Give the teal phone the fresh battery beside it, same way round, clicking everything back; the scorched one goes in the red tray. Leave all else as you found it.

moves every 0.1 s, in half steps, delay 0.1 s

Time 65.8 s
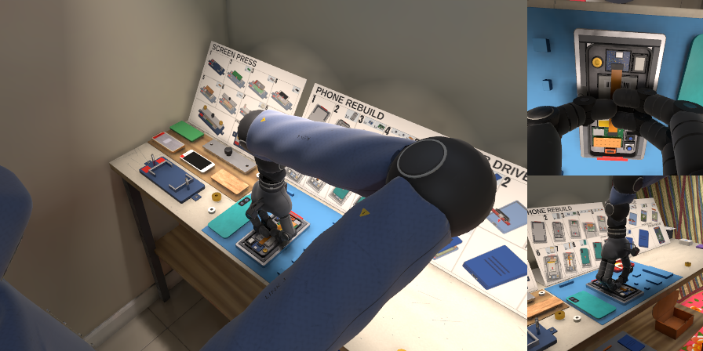C541 R504706430500600500427500568000t500490657i515507658m485507658e550581339

R498466499t500491502i500510502m500510502
R493450500t500491501i500511501m500511501
R477446514e476470504
R459450531t500497500
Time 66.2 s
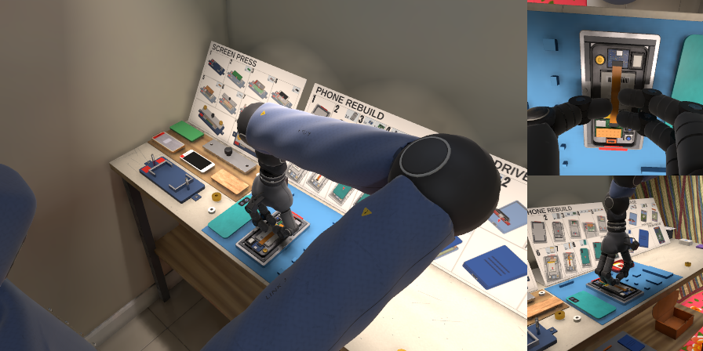C541 R504700430500600500427500568008t500483659i515514660m485514660e550578337

R441468547
R432490558
R428500560e456504569
R431500555e454504563
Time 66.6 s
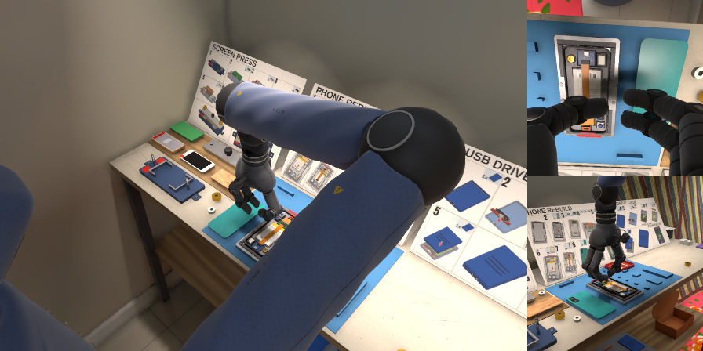C541 R493694440500600500427500568015t500481659i515518660m485518660e541574347

R444502542e466508549
R460506529e480512535
R479504515e491510518
Re500506504
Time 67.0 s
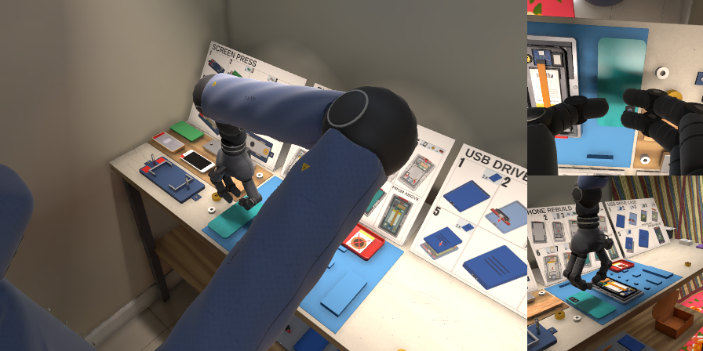C541 R481695450501600500427501568015t500481659i515518660m485518660e531575359

hold
hold
hold
Rt500492508i500508508m500508508
Rt500471518i500530518m500530518
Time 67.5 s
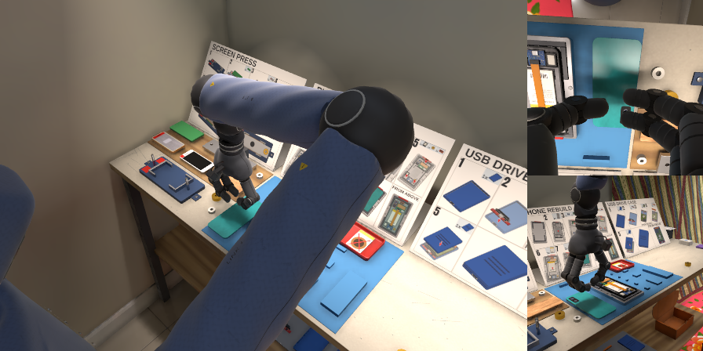C541 R481695450500600500427500568015t500481659i515518660m485518660e532575359

Rt500448520i500550519m500549519
Rt500441511i500557511m500557511
Rt500455501i500540502m500540502
Rt500475496i500522498m500523498
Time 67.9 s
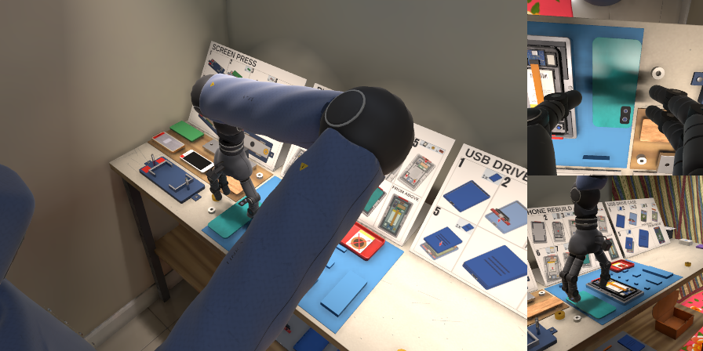C541 R481695450500600500427500568127t500424681i515573681m485573682e532575359

Ri500512497m500512497
Ri500507498
Rt500503499i500499498m500500498
Rt500505500i500487503m500488503
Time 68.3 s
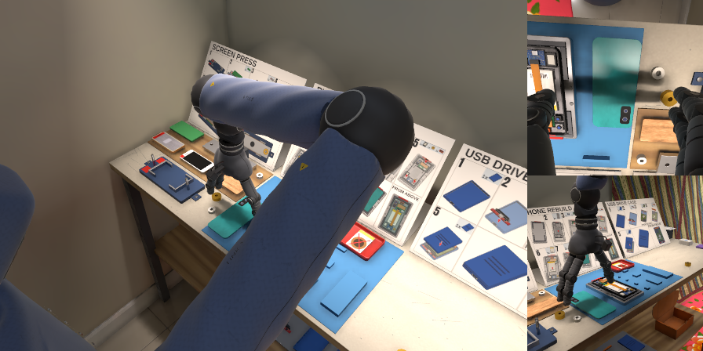C541 R481695450500600500427500568152t500408677i515589679m485589679e532575359

Rt500518506i500474507m500474507
Rt500522506i500474505m500474505
Rt500519505i500477503m500478503
Ri500485500m500486500
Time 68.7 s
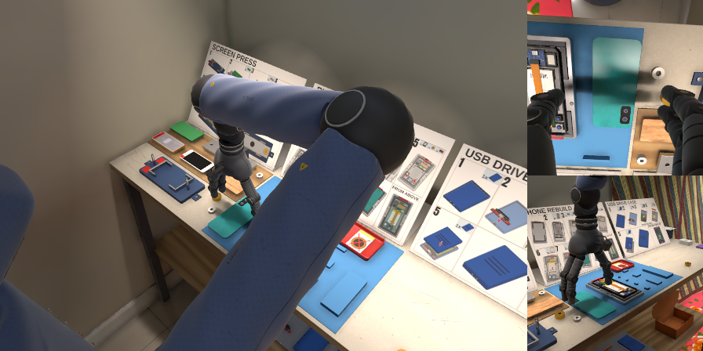C541 R481695450500600500427500568122t500424681i515568684m485568684e532575359

Rt500508500i500488499m500488499
Rt500508499i500490498m500489498
Rt500509499i500491498m500490498
Rt500512498i500491497m500491497
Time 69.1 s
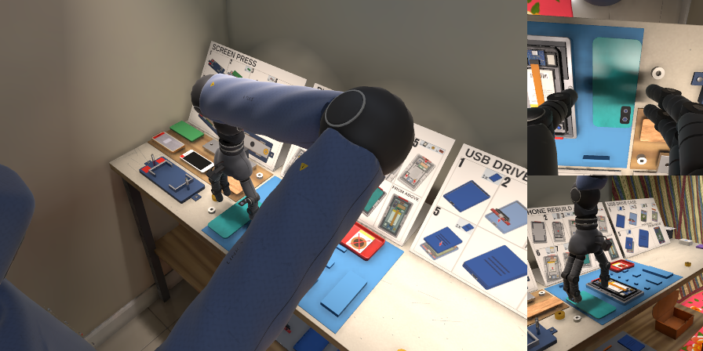C541 R481695450500600500427500568090t500438683i515550683m485551683e532575359

Rt500514497i500492497m500491497
Rt500514497i500492497m500492497
Rt500513496i500495498m500494498
R497500501t500505497i500501499m500500499
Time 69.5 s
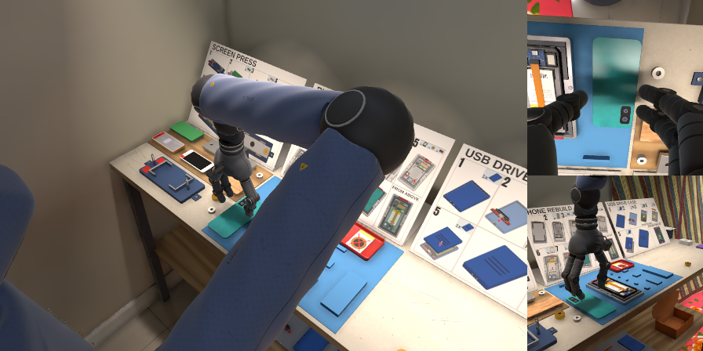C541 R481695450500600500427500568064t500453680i515539679m485540679e532575359

R497514501
R497530501t500499499
R497534501
R496528500
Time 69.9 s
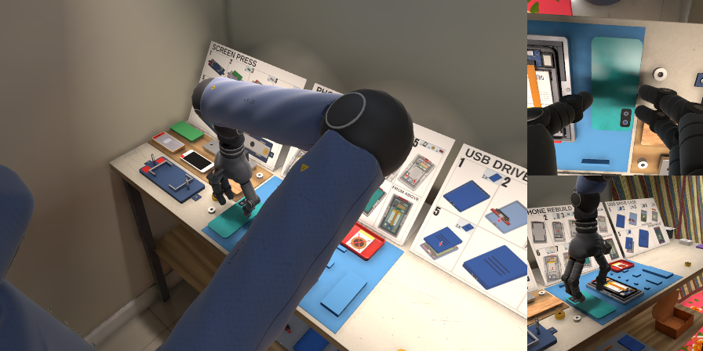C541 R481699450500600500427500568058t500458677i515540678m485539678e532577360

R496518500
R497510501
R497506501
R497506501
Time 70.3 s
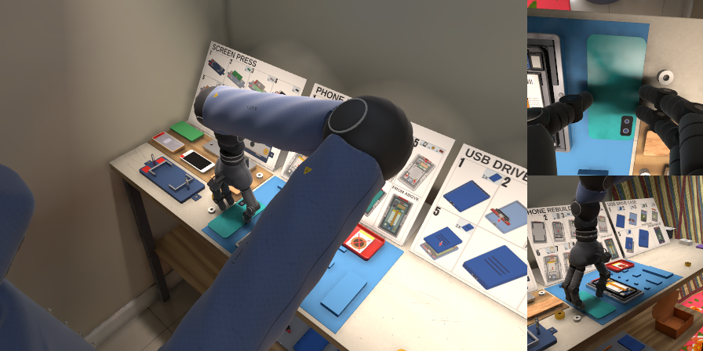C541 R480704450500600500427500568059t500459677i515540678m485540678e533581362

hold
hold
hold
R497502498
R498504499
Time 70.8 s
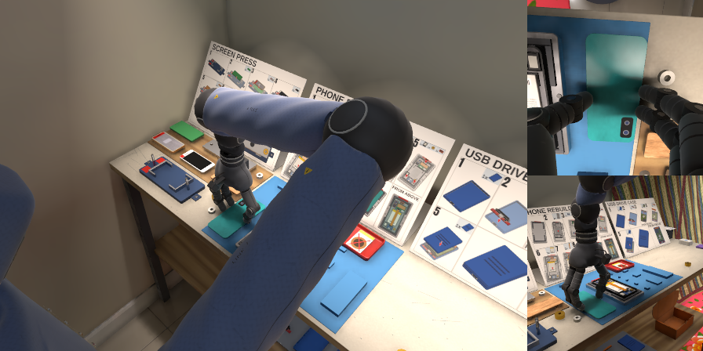C541 R480704450500600500427500568059t500459677i515540678m485540678e533581362

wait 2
Rt500504500i500495500m500495500
Rt500505500
Ri500494500m500494500
Rt500505500i500494500
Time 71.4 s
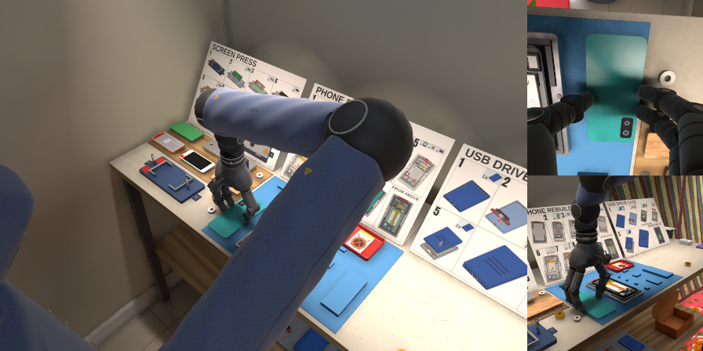C541 R480704450500600500427500568055t500461677i515539679m485538679e534581362

Rt500505500i500494500m500494500
Rt500505500i500494500m500494500
Rt500500499i500494500m500494500
Rt500502499i500498499m500498499
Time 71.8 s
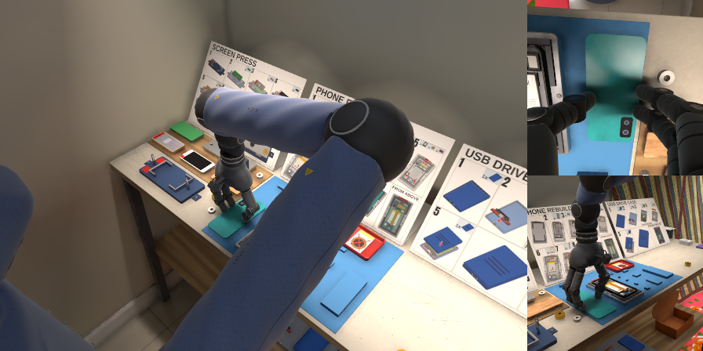C541 R480704450500600501427500568050t500462677i515535679m485535679e534581362

Rt500506499i500495499m500495499
Rt500511498i500492498m500492498
R498502499t500513497i500490498m500490498
R498496499
R499484497e496490495
R503464495e497478486
R513452487e503474473
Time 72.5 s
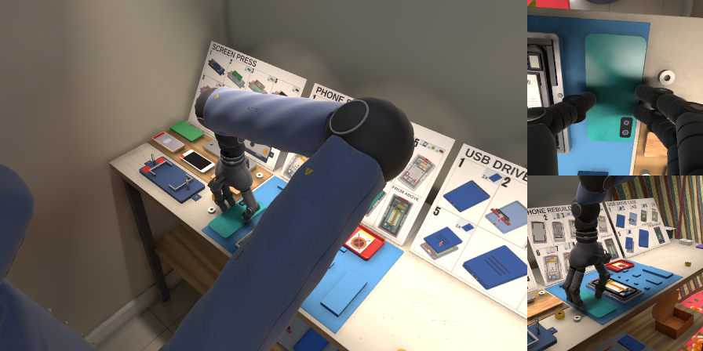C541 R481702450500600500427500568050t500463677i515535678m485535679e533578360

R541460469e523480453
R570476450e544490436
R585490443e554496428
R583498442e550500430
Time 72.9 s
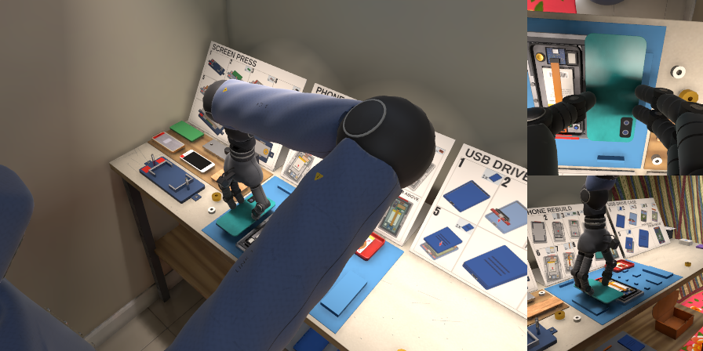C541 R490695444500600500427500568050t500463677i515535678m485535679e538575351

R564506453e539506447
R542512468e528510468
R519508486e515508488
Re506504499
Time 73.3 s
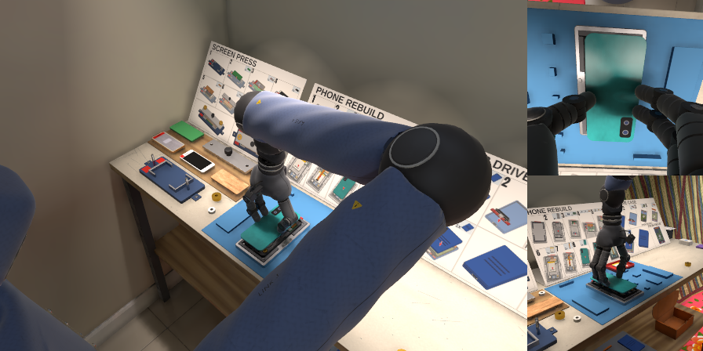C541 R505697433500600501427499568050t500463677i515535678m485535679e547576338

hold
R498498499
hold
hold
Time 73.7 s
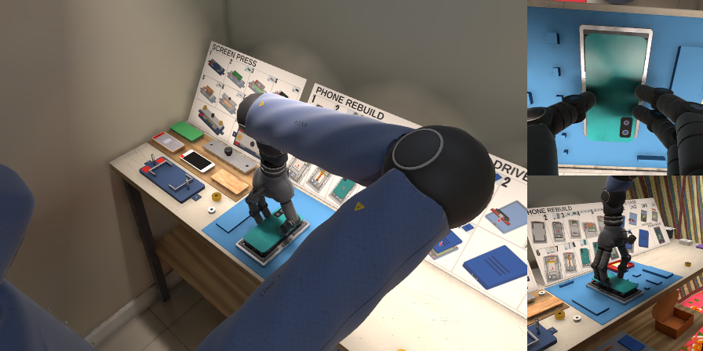C541 R505697433500600500427500568050t500463677i515535678m485535679e548576338

R496504500
R494510501
R494512501
R497510501
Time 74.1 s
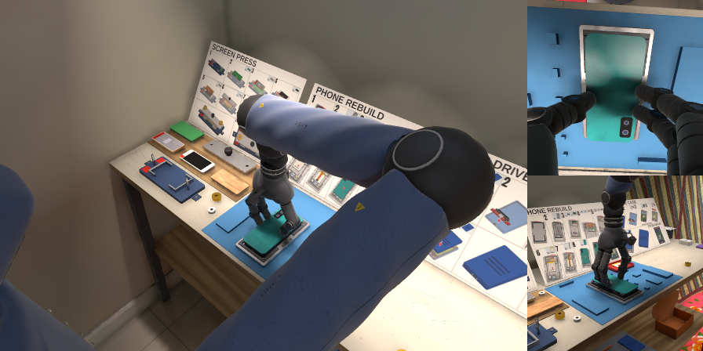C541 R505699432500600500427500568050t500463677i515535678m485535679e548577338

R499506502
R499502502
R497502501
R497506501
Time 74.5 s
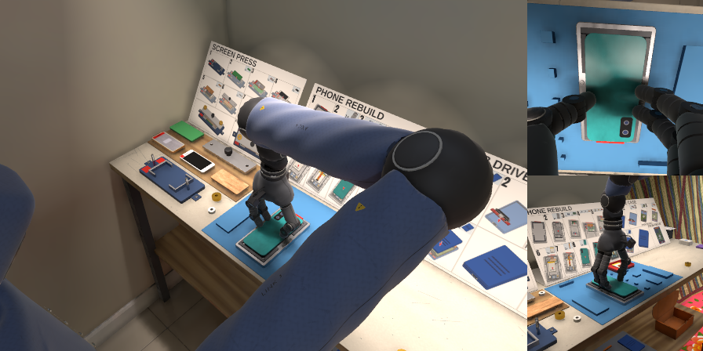C541 R505700433500600500427500568050t500463677i515535678m485535679e548578339

R498510499
R498516499
R498520499
R498524499
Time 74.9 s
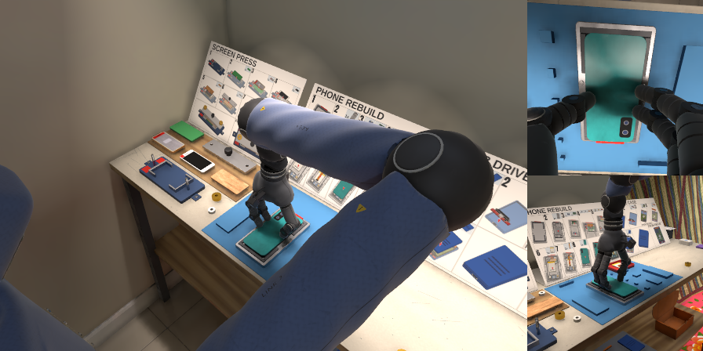C541 R505701433500600500427500568050t500462676i515535678m485535678e549578339

hold
hold
R498514499e500504504
R498506499e499500502
R498500499
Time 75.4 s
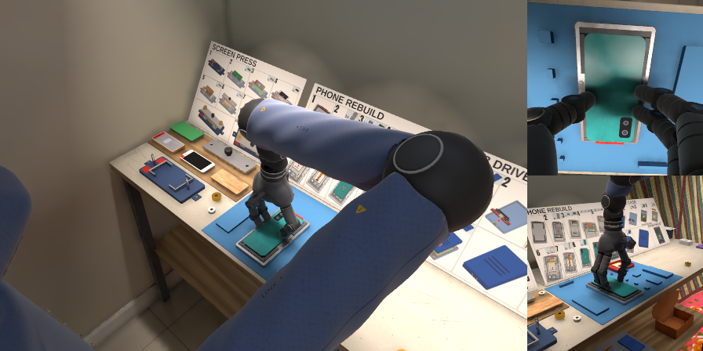C541 R505701433500600501427500568050t500462676i515535678m485535678e549578339

R498494499
hold
hold
R497496501
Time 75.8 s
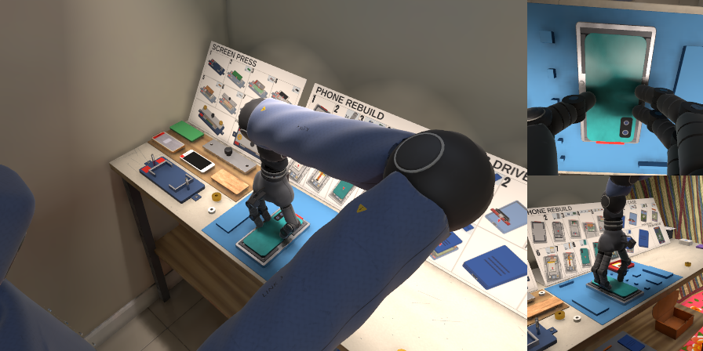C541 R505701433500600500427500568050t500463676i515535678m485535678e549578339

R497498501t500508499i500495499m500495499
Rt500498500i500504500m500504500
Rt500491500i500510500m500509500
R497490501t500490500i500511500m500511500
R497480501i500508500m500508500
R496462502
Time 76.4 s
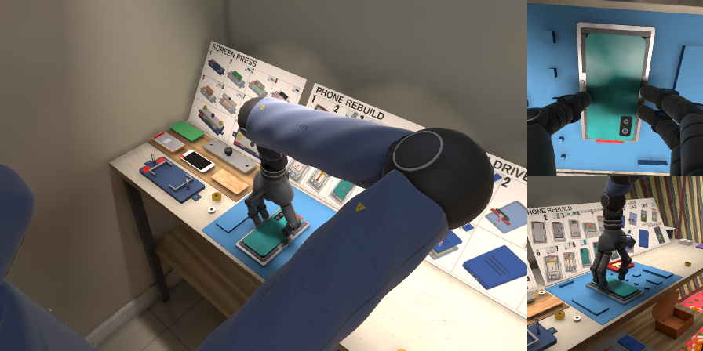C541 R505700433500600500427500568067t500455677i515544678m485544678e548577339

R495448504502500501500t500499500i500501500e491476485
R495448508513500506500e512488460
R493456510524500511500
R495464511530500512500
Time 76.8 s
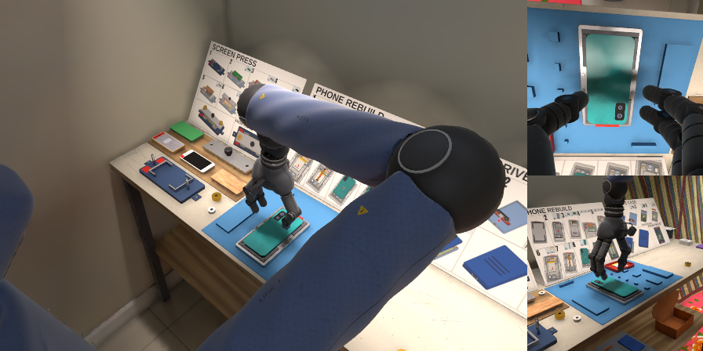C541 R504690434497600507427493568070t500453677i515546678m485546678e548573334

R494468513535500513500
R490470515536500514500
R489468517535500516500
R491470518535500516500e553550425
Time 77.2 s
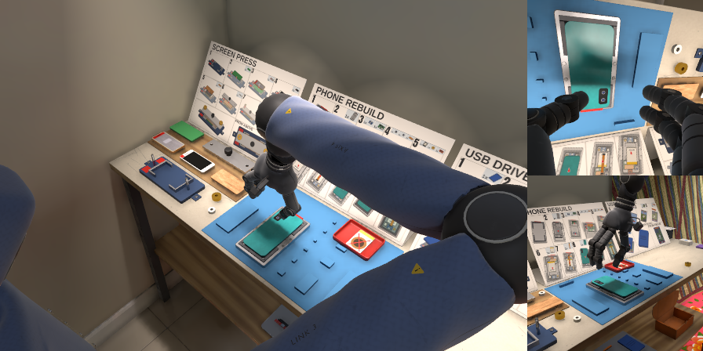C541 R503683438488594531429470564070t500453677i515546678m485546678e560580317

R491470518535500516500e549554427
R489472517535500516500e549562432
R492474516533500514500e546564437
R494480513528500511500e535556449
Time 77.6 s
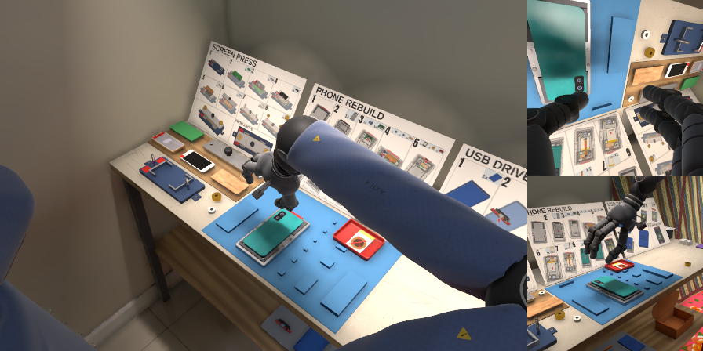C541 R501676442479582554433448553070t500453677i515546678m485546678e569590303

R493484510521500509500
R494490506511500505500
hold
hold
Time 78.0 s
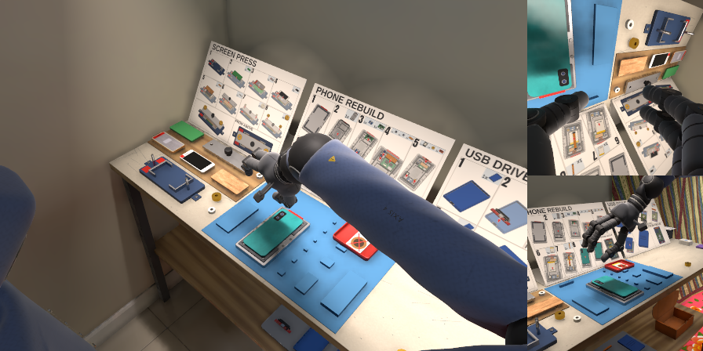C541 R500673444475573563436438546070t500453677i515546678m485546678e574597296

hold
hold
hold
hold
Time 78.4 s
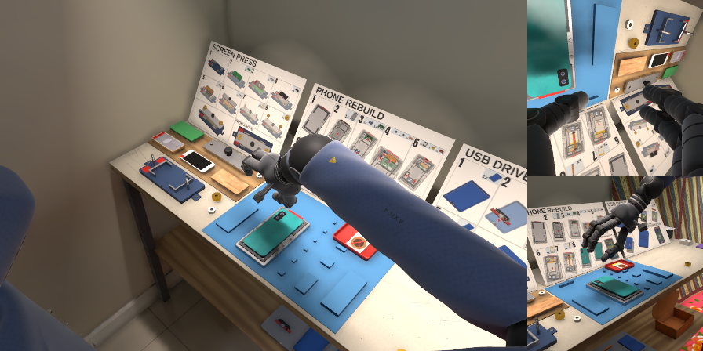C541 R501673444475573563436438546070t500453677i515546678m485546678e574597296

hold
hold
hold
hold
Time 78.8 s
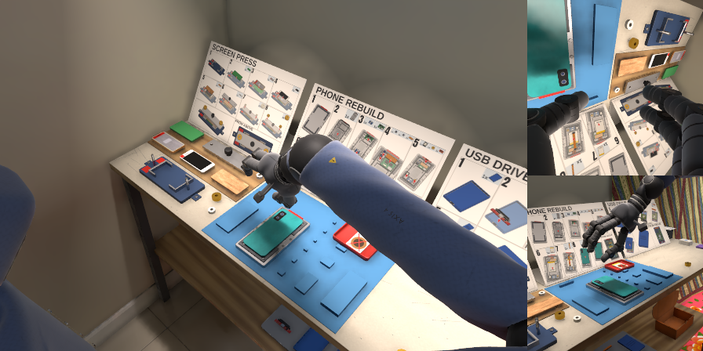C541 R501674444475573563436438546070t500453677i515546678m485546678e574597296

hold
hold
hold
hold
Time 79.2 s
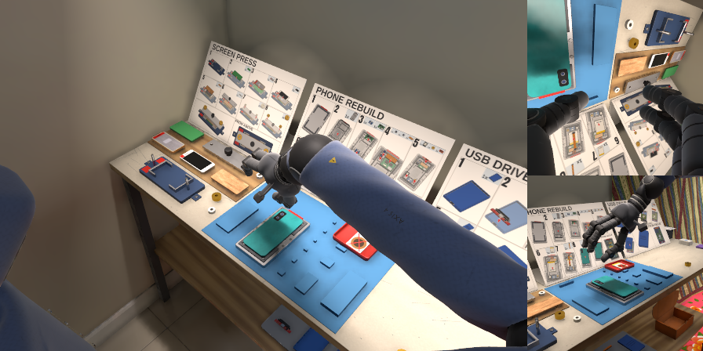C541 R501674444475573563436438546070t500453677i515546678m485546678e574597296

done
